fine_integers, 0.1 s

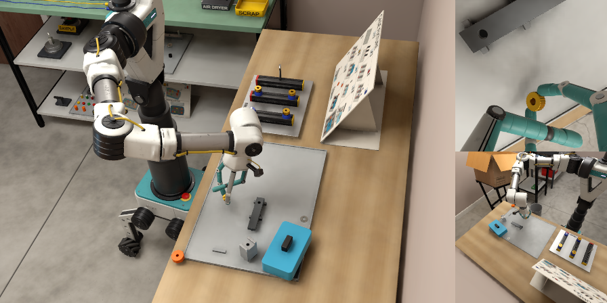R 471 -340 40, -19 -17 -97, -74 -62 26, 47, tips 0 53 154, 16 7 200, -17 9 200. Base. Camera 1020 -1274 1375, -34 60 -72, 91 40 -9
47102,-33999,4005,26261,-12315,-1537,4658,0,5305,15389,1564,678,19952,-1672,899,20019,0,0,0

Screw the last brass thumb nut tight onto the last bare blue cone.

46895,-34143,4047,28345,-13309,-80,3203,0,5315,15374,443,447,19614,-529,666,19714,-6,7,-3
